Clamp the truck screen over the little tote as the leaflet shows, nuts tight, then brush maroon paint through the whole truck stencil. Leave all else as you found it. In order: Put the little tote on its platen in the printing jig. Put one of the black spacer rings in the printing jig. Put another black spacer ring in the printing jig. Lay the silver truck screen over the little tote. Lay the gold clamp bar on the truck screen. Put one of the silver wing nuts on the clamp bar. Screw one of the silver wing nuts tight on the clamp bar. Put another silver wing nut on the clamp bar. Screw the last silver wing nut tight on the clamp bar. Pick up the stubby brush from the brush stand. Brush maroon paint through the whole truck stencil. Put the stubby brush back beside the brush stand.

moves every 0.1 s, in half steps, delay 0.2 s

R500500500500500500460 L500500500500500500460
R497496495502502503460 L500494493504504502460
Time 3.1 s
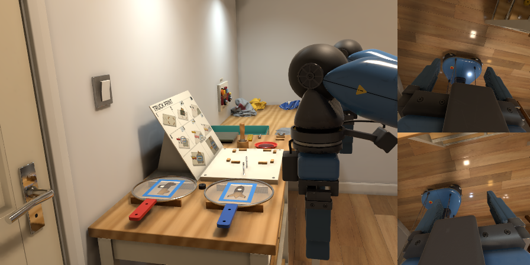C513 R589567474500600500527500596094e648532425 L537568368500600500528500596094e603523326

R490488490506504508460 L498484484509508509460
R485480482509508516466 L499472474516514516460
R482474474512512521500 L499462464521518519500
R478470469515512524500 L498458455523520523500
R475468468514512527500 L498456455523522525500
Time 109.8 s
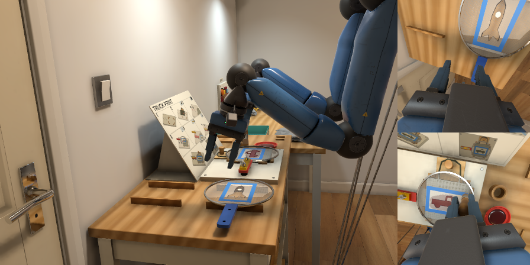C513 R539578608468595498489499599020e620560580 L508575480471596503591529471054e592561470

R505502573500474497500
R510502556498476494500
R510500539498480494500
R508500526499486496500
R505500511
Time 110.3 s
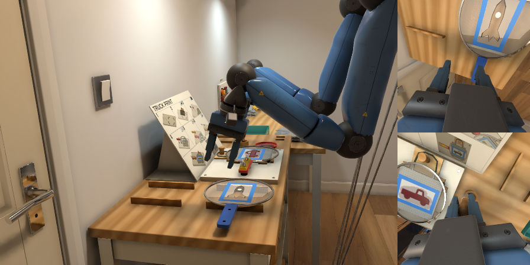C513 R539579627470595491468499595020e614558589 L508575480471596503591529471054e592561470

hold
hold
R502512499
R500528500
R500540500
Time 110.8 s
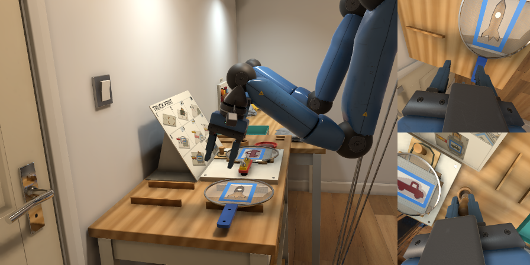C513 R540579630473596489462500592020e613557591 L508575480471596503591529471054e592561470

R500542500
R502534499
R502522499
R500512500
hold
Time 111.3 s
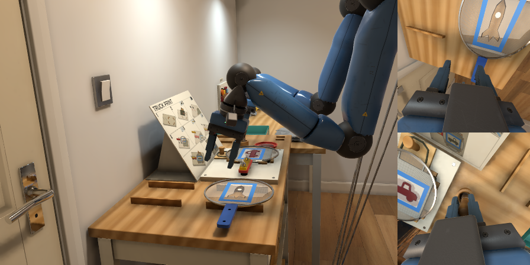C513 R540589630473596489462500592020e616558589 L508575480471596503591529471054e592561470

hold
R501500502500500500525
hold
hold
R500500500
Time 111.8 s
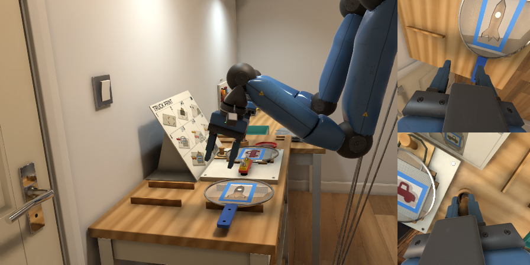C513 R540590630473596489462500592020e616558589 L508575480471596503591529471054e592561470

hold
hold
R501488502
R504470502501500502500
R510454503507500503500
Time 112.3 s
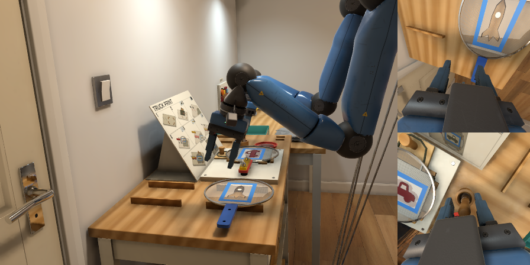C513 R541589630473596489462500592045e616558589 L508575480471596503591529471054e592561470

R513446505517502503500
R515446507523504505500
R513452505527504508500
R513460505530504508500
R513464505527504508500
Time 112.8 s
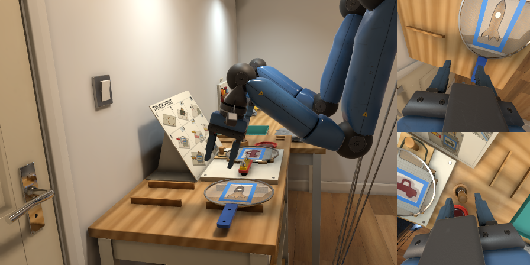C513 R543577632469595503464486592045e617559588 L508575480471596503591529471054e592561470

R511470505522504507500
R508478504517504503500
R505488504511502502500
hold
R500500500
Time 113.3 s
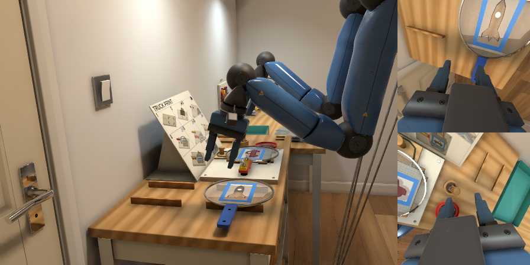C513 R546568633464590524469464588045e622561582 L508575480471596503591529471054e592561470

hold
hold
hold
hold
hold
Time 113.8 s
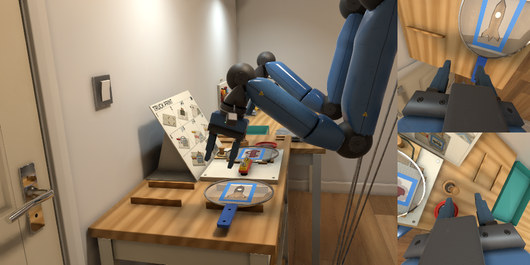C513 R546569633464590524469464588045e622561582 L508575480471596503591529471054e592561470

hold
hold
hold
hold
hold
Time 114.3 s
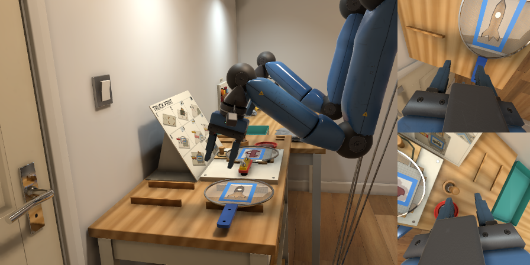C513 R546569633464590524469464588045e622561582 L508575480471596503591529471054e592561470

done
